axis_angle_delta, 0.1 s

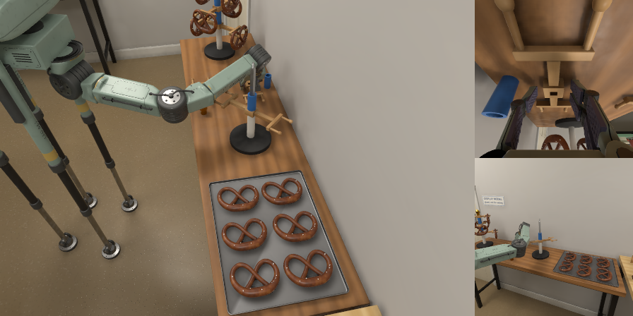R 803 319 28, -16 52 -84, -95 -30 0, 58. Base. Camera 895 -870 871, -8 66 -74, 99 12 0

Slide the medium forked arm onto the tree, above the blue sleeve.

position: 0.0 0.0 0.1; gripper: 2.4
base: 0.0 0.0 0.0
